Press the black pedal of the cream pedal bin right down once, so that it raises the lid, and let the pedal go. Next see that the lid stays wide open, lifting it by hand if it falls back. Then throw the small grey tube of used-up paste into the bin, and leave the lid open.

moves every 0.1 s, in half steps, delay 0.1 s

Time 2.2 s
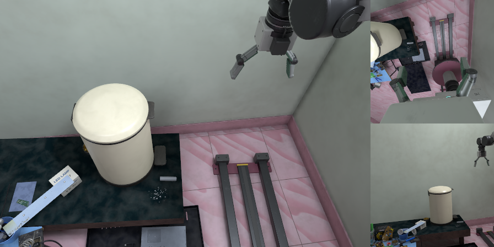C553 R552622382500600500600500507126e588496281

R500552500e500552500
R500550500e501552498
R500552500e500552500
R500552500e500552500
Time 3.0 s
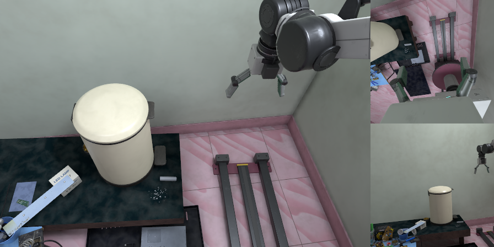C553 R552639382500600500600500507126e588513282

R500534500e502544492
R500522500e502530494
hold
hold
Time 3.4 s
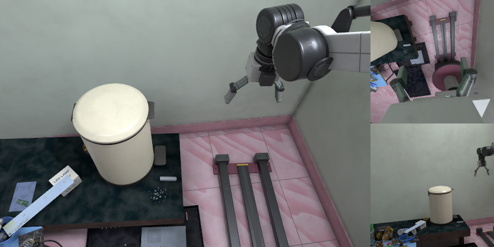C553 R552645382500600500600500507126e588521280

hold
R491512502502496501460
R482526503501490502460
R466550509505478505460
R453570514506468508460
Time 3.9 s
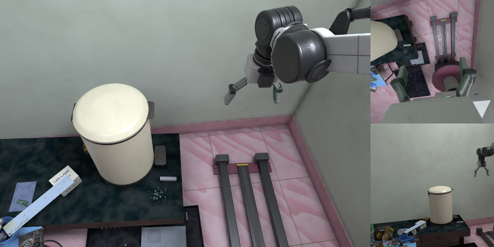C553 R551647382499600501600501509119e587522281

R439586518508460508460
R433596518508458508460
R428600519507456510460
R428602519509454511460
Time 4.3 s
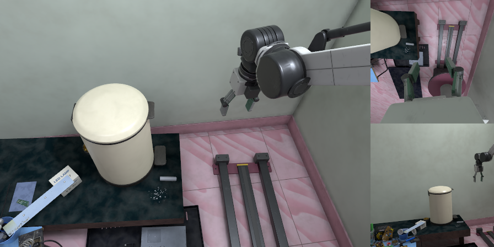C553 R542660384494600504595504529064e582526291

R428600519509454511460
R428600519509454511465
R428600519507454510500
R428600519509454511500
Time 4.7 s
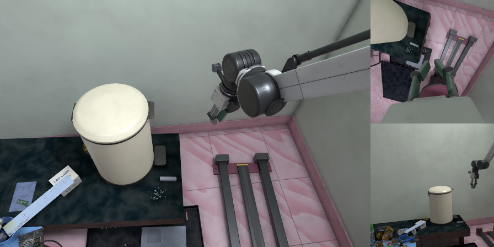C553 R529678388487599507584507554006e573533305

R429600517509454511500
R429600517509454511500
R428602519507454510500
R429602517507454510500
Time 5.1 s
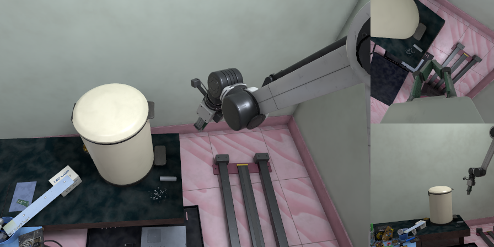C553 R517695391479597508565508576000e564545319

R431602518507456510500
R431600518509456511500
R428600519509454511500
R429600517509454511500
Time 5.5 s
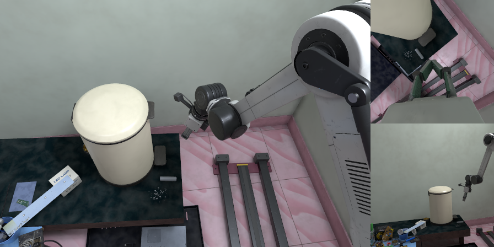C553 R505713394471596505542508590000e555560331

R429598517509454511500
R431594516509456511500
R433580510507456510500
R441564504508460508500
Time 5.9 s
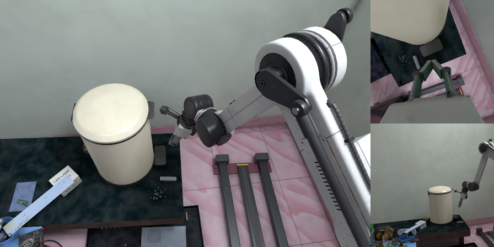C553 R492730397464593502515504599000e547577339

R454542500507468506500
R469526498505478505500
R484512498
hold
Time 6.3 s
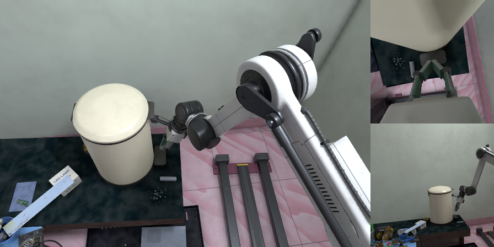C553 R483739397460592498495500600000e543587342

hold
hold
R498510501
R494522500
R486540498
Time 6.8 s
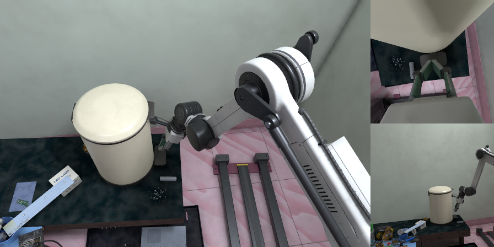C553 R483740397460591497493500600000e542589343

R482552497
R484556498
R490552499
R494546498
